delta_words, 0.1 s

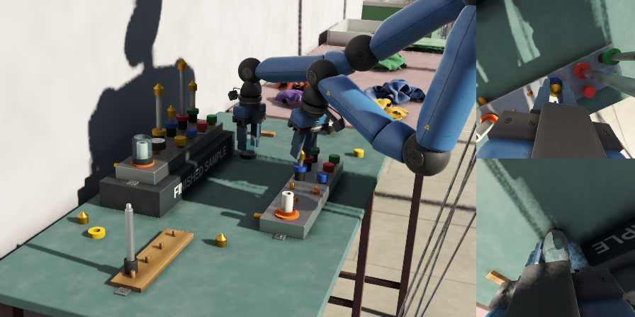R 49 615 1767, 0 100 0, -70 0 -72, 46. L 177 544 1516, -15 96 23, 83 0 56, 24. Base. Camera 655, 1 35 94, 100 -3 0

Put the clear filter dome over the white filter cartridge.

R right 0 close 14 L right 0 open 12 B500500500
